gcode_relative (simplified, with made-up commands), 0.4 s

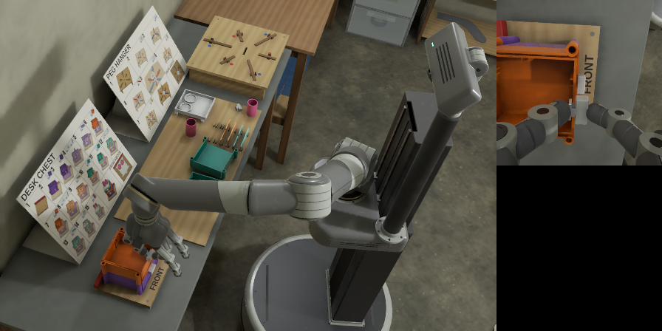R 621 256 163, -1 0 -100, -96 27 1, 15, tips 0 -21 175, 30 95 176, 0 17 178, -30 95 176. Base. Camera 458 1107 1608, -6 -63 -77, -100 -3 9

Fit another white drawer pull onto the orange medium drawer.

G91 G1 X0.1 Y-0.5 Z-2.1 A0.0 B0.0 C0.0 S0.4
